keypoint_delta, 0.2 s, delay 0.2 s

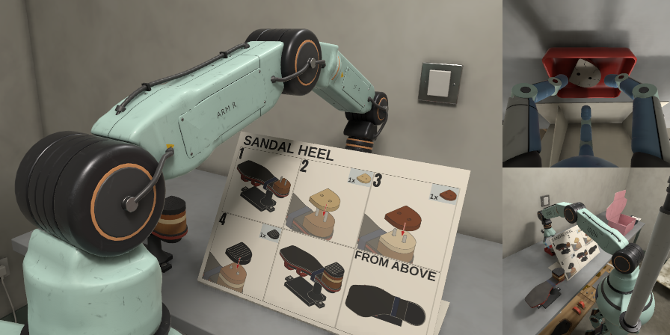R 215 443 943, -16 95 -26, 47 -16 -87, 63, tips 0 -40 146, 34 20 147, -34 20 147. Base. Camera 497, 0 32 95, 100 -1 0

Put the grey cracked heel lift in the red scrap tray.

R475428465513502528515511518t500499500i501500500m499500500
